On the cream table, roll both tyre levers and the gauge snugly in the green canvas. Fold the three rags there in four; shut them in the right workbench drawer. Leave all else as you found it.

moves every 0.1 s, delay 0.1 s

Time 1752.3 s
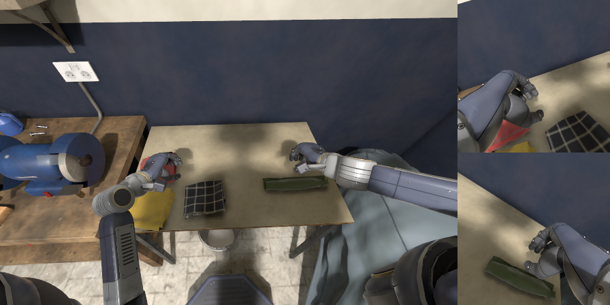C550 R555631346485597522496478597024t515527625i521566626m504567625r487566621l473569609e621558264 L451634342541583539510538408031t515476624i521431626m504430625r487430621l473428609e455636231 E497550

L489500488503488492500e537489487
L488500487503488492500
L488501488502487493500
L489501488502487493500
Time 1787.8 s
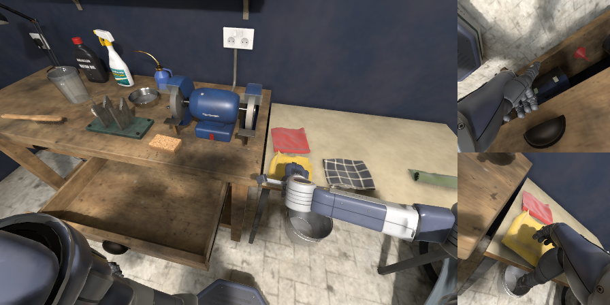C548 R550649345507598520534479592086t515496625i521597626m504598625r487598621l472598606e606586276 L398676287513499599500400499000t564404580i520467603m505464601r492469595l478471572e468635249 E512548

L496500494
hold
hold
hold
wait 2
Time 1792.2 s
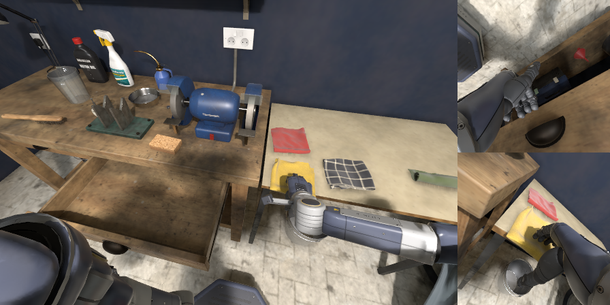C548 R552654334506598521523478595087t515496625i521598625m504598625r487598621l472598606e612586268 L397676286513499599500400499000t564404580i520467603m505464601r492469595l478471572e467635250 E512548

R501502489499497500500m500495501
R500501491
Rm500494500
R500502497
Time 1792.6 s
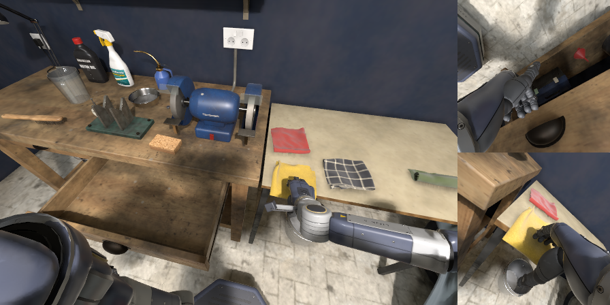C548 R553654331505598522521478595087t515496625i521598625m504598625r487598621l472598606e614586265 L397676286513499599500400499000t564404580i520467603m505464601r492469595l478471572e467635250 E512548

hold
Ri499499500
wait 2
R500498499503500500500t500504500i500495500m500492500r500494500l500496502
R501497498507500499500m500494500
R502498499510500499500i500495500m500495500r500494500l500496502
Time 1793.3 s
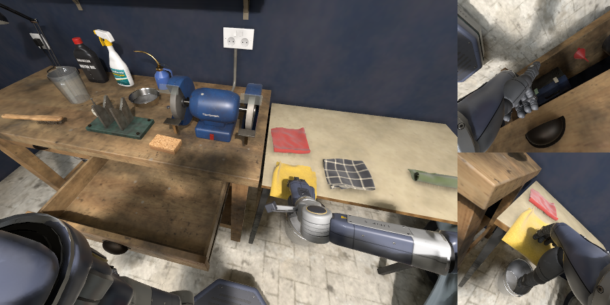C548 R553653331506596527520473594078t515499625i521593625m504591625r487593621l472595607e614587263 L397676286513499599500400499000t564404580i520467603m505464601r492469595l478471572e467635250 E512548

R502500500512500498500t500503500i500495500m500495500r500494500l500496502
R502501501513500497500t500504500i500495500m500495500r500494500l500496502
R502501502513500497500i500495500m500495500r500494500l500495501
R501501502513500498500t500503500i500495500m500495500r500494500l500495500e497510496
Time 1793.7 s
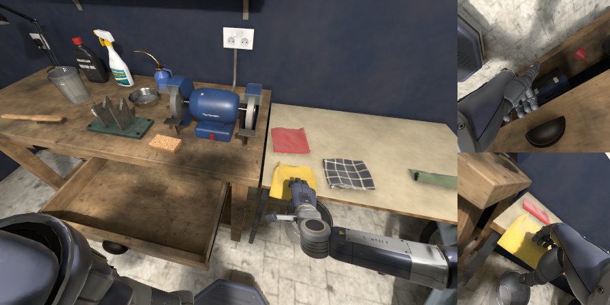C548 R554653332510589544519455587068t515503625i521587625m504586625r487586621l472589609e613593259 L397676286513499599500400499000t564404580i520467603m505464601r492469595l478471572e467635250 E512548

R502501502513500498500t500503500i500495500m500495500r500495500l500495500
R502501501512500498500t500503500i500495500m500495500r500495500l500495500
R502501501512500497500t500503500i500495500m500495500r500495500l500494500
R502501502513500497500t500504500i500495500m500495500r500495500l500495500
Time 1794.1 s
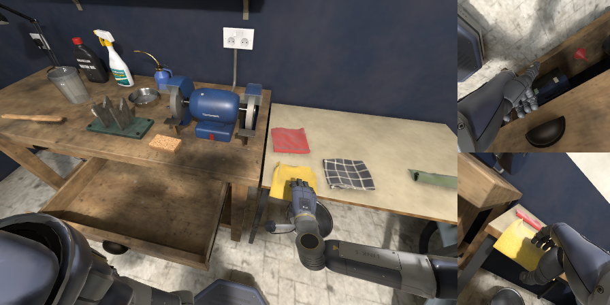C548 R555653334513579560517439577059t515506625i520581625m504580625r487580621l473582609e611598258 L397676286513499599500400499000t564404580i520467603m505464601r492469595l478471572e466635250 E512548

R502501502512500498500i501495500m500495500r500495500l500495500
R501501500507500499500t500504500i501495500m500495500r500495500l500495500
Rt500504500i500495500m500495500r500495500l500495500
Rt500504500i500495500m500495500r500496500l500495500
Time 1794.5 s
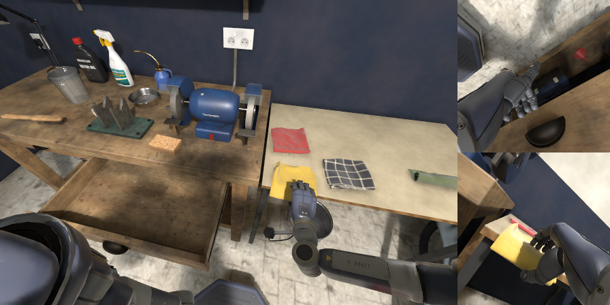C548 R556654335515572568516430570048t515511625i521575625m504573625r487574621l472575609e610601257 L397676286513499599500400499000t564404580i520467603m505464601r492469595l478471572e467635250 E512548

Rt500505500i500495500m500495500r500496500l500495500
Rt500505500i500495500m500495500r500496500l500495500
Rt500506500i500495500m500495500r500496500l500495500
Rt500506500i500495500m500495500r500496500l500495500
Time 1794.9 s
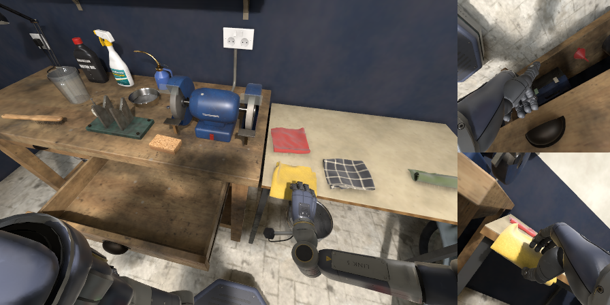C548 R556654335514572568516430570036t515516625i521569625m504567625r487569621l472569609e610601257 L397676286513499599500400499000t564404580i520467603m505464601r492469595l478471572e467635250 E512548

Rt500506500i500495500m500495500r500496500l500495500
Rt500507500i500495500m500495500r500496500l500495500
Rt500507500i500495500m500495500r500496500l500495500
Rt500507500i500495500m500495500r500496500l500495500
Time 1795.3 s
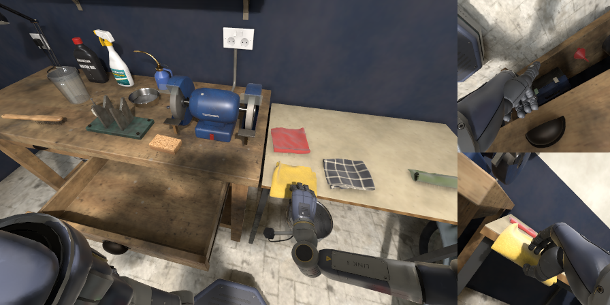C548 R556654335515572568516430570023t515524625i521563626m504561625r487564621l472563609e610601257 L397676286513499599500400499000t564404580i520467603m505464601r492469595l478471572e467635250 E512548

Rt500507500i500494500m500495500r500496500l500495500
Rt500507500i500494500m500495500r500496500l500495500
Rt500507500i500494500m500494500r500496500l500495500
Rt500507499i500493499m500494499r500496500l500495500
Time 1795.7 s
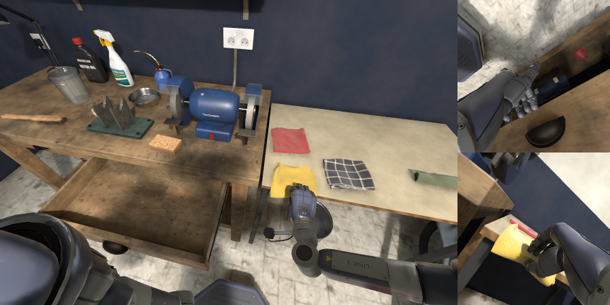C548 R556653335515572568516430570012t515531625i521557626m504558626r487560621l472558609e610601257 L397676286513499599500400499000t564404580i520467603m505464601r492469595l478471572e467635250 E512548

R500501500t500507499i500493499m500493499r500496500l500495500
Rt500507499i500494499m500494499r500496500l501495500
Ri500495499m500495500r500496500l501495500
Rt500507500i500495499m500495500r500495500
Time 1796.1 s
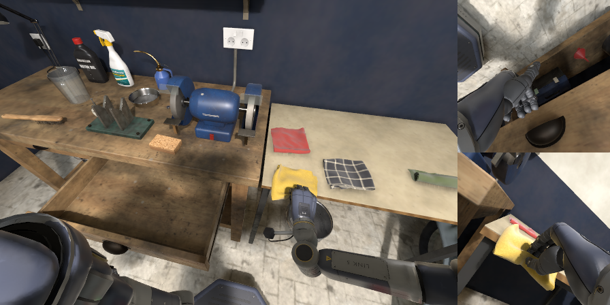C548 R556654335515572568516430570001t515535625i521552626m504551626r487555621l472551609e610601257 L397676286513499599500400499000t564404580i520467603m505464601r492469595l478471572e467635250 E512548

Rt500508498i499496499m500498499r500493500
Rt501517494i499491497m500495497
Rt502526490i498486494m501492496
Rt502528489i498485494
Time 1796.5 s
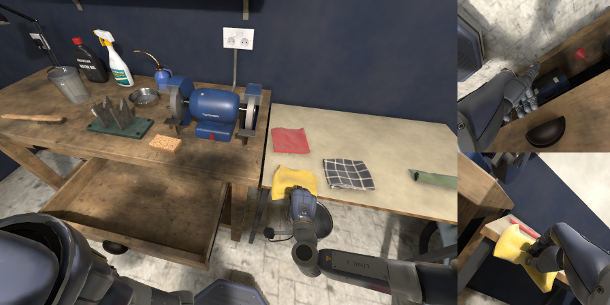C548 R556654335515572568516430570000t515535625i522550626m504550626r487548622l473549609e610601257 L397676286513499599500400499000t564404580i520467603m505464601r492469595l478471572e467635250 E512548

hold
Rm500492496
hold
hold
R500499499501500499500t502522492i500491496m500497498r500503501l498504501
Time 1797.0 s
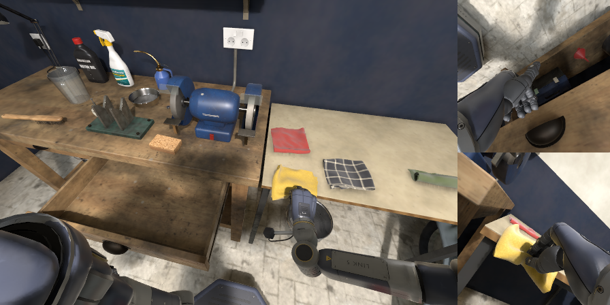C548 R556654335515572568516430570000t515535626i520550626m504549626r487548622l473549609e610601257 L397676286513499599500400499000t564404580i520467603m505464601r492469595l478471572e467635250 E512548

Rt500500498i501512502m499516501r499517503l495515503
R499499498t500475500i501534501m500531501r499534502l496535501
Rt500465500i500540500m500540500r499538499l501538498
Rt500467500i499533498m501532498r501525498l504526496
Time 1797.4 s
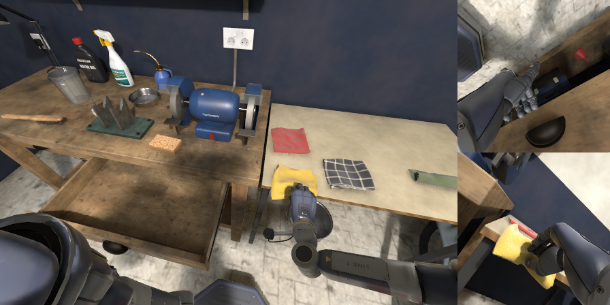C548 R556653335515571569515430569045t515517626i522578628m504577627r486578624l468580611e610601257 L397676286513499599500400499000t564404580i520467603m505464601r492469595l478471572e467635250 E512548

R499500499501500500500t500484499i499515498m500516498r502511498l503513496
Rt500495499i500504499m500504499r501506499l502505498
hold
Rr500503499
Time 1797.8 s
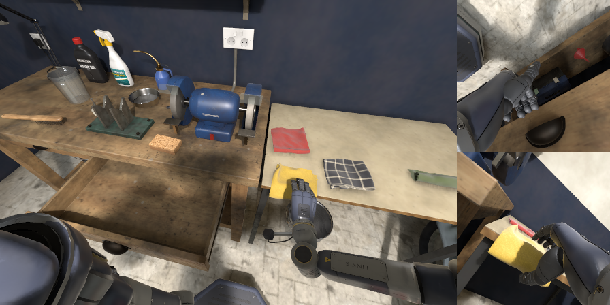C548 R556654335515571569515429569076t515502625i521593625m504593625r487592622l472593608e610601257 L397676286513499599500400499000t564404580i520467603m505464601r492469595l478471572e467635250 E512548

R500500498
hold
R500500498
R499501498
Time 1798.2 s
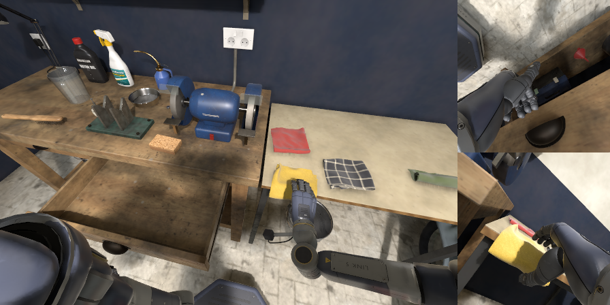C548 R556654334515571569515429569076t515502625i521593625m504592625r487593621l472593608e610601257 L397676286513499599500400499000t564404580i520467603m505464601r492469595l478471572e467635250 E512548

hold
hold
R500500499
R500501498
hold
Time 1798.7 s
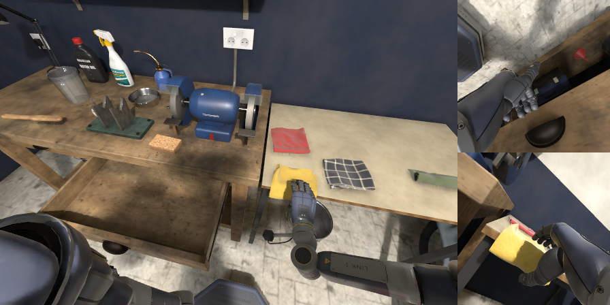C548 R556654334515571569515429569076t515502625i521593625m504592625r487593621l472593608e609602257 L397676286513499599500400499000t564404580i520467603m505464601r492469595l478471572e467635250 E512548

R499501498
hold
hold
hold
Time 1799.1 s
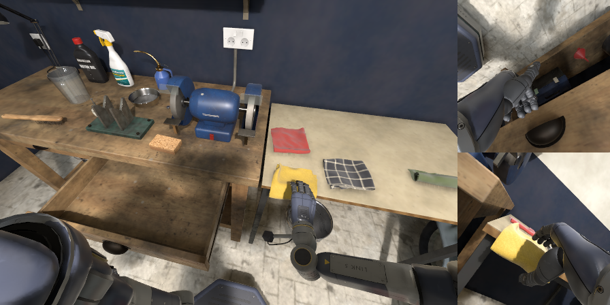C548 R555655334515571569515429569076t515502625i521593625m504592625r487593621l472593608e609602257 L397676286513499599500400499000t564404580i520467603m505464601r492469595l478471572e467635250 E512548

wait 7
R500501500502499499500t500493500i500507500m500507500r500507500l500506497
R500503501504499499500
R500505502505500499500
R501505502505500499500
